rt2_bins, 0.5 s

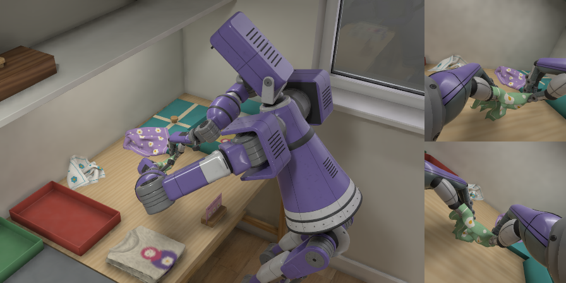R 518 -18 88, 29 2 -96, 95 6 29, 0, tips 15 37 125, 21 50 126, 4 51 125, -12 47 121. L 537 64 74, 13 -77 -62, -98 0 -21, 0, tips 15 -42 126, 22 -53 127, 2 -49 126, -13 -47 122. Base. Camera -515 1331 1281, 44 -70 -55, -85 -53 0

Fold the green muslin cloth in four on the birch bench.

0 97 128 110 128 117 128 255 128 128 128 128 128 128 128 128 128 128 128 128 103 128 118 139 129 131 255 128 128 128 128 128 128 128 128 128 128 128 128 128 128 128
